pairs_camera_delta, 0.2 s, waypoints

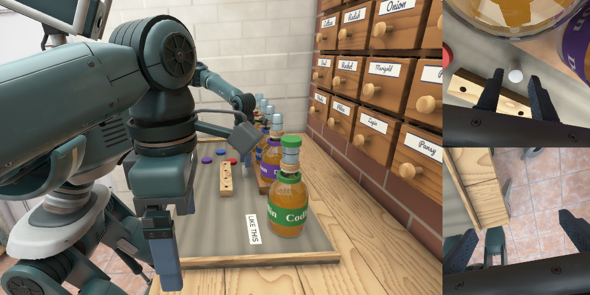R -50 110 292, 5 92 38, 0 38 -93, 110. L 86 49 837, 6 92 38, 28 35 -89, 34. Base. Camera 443, -5 -92 -38

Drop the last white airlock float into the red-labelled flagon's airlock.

R: position x=+0 y=+0 z=+0 | L: position x=+1 y=+10 z=+4 rotation rx=+0.0 ry=+0.0 rz=-0.1 | base forward=+0 left=+0 turn_left=+0.0
